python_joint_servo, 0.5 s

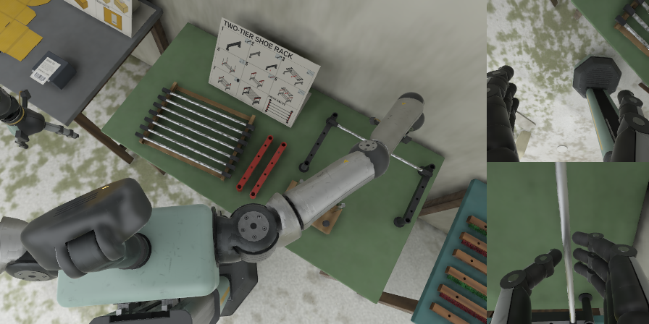R joints 79 66 -116 30 -66 29 97, 397 -768 98, -1 1 -100, 81 -58 -1, 13, tips 0 -17 145, 23 14 146, 0 14 146, -23 14 146. L joints -21 129 23 122 -66 28 -126, 430 360 351, -1 1 -100, 0 -100 -1, 126, tips 0 76 145, 23 -74 147, 0 -74 147, -23 -74 147. Torso joints 803. Base. Camera 25 -219 1260, 29 -1 -96, -8 -100 -1
right.servo_j([1.370, 1.154, -2.033, 0.526, -1.144, 0.507, 1.695])
right.gripper.move(0.013)
right.move_thumb(0.000, -0.017, 0.145)
right.move_index(0.023, 0.014, 0.146)
right.move_middle(0.000, 0.014, 0.146)
right.move_ring(-0.023, 0.014, 0.146)
left.servo_j([-0.374, 2.256, 0.402, 2.135, -1.156, 0.487, -2.205])
left.gripper.move(0.126)
left.move_thumb(0.000, 0.076, 0.145)
left.move_index(0.023, -0.074, 0.147)
left.move_middle(0.000, -0.074, 0.147)
left.move_ring(-0.023, -0.074, 0.147)
torso.move(0.803)
base.move(0.000, 0.000, 0.000)

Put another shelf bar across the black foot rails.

right.servo_j([1.490, 1.323, -1.856, 1.021, -1.258, 0.186, 1.910])
right.gripper.move(0.022)
right.move_thumb(0.000, -0.021, 0.145)
right.move_index(0.023, 0.019, 0.147)
right.move_middle(0.000, 0.019, 0.147)
right.move_ring(-0.023, 0.020, 0.146)
left.servo_j([-0.376, 2.257, 0.402, 2.133, -1.156, 0.488, -2.206])
